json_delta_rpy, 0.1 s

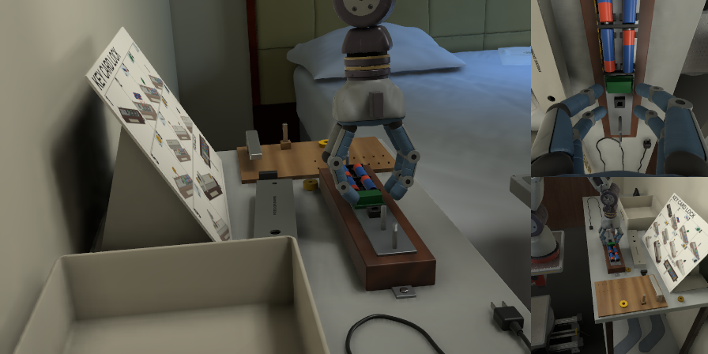R 659 0 870, 0 14 -99, -100 -1 0, 45, tips 19 -30 147, 18 31 147, -18 29 146, -18 -29 147. Camera 855 799 1205, -6 -93 -36, -99 9 -5

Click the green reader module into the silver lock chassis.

{"arm": {"position": {"x": 0.4, "y": 0.2, "z": 1.7}, "grip": 0.35}}
